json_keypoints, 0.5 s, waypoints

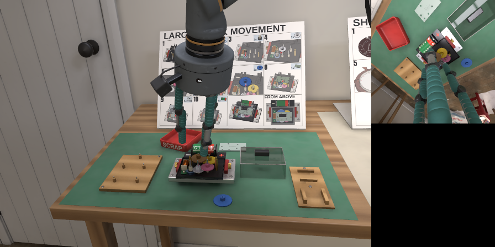R 457 -339 887, 16 -22 -96, -99 -2 -16, 50. Base. Camera 354 198 1168, 21 -89 -41, -98 -19 -9
{"arm": {"points": [437.8, -312.8, 1002.6, 491.8, -338.5, 892.8, 422.8, -339.7, 881.5]}, "base": [0.0, 0.0, 0.000]}

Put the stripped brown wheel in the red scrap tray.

{"arm": {"points": [459.9, -342.1, 974.2, 480.2, -342.2, 854.2, 440.2, -342.5, 854.1]}, "base": [-0.1, 0.0, 0.000]}
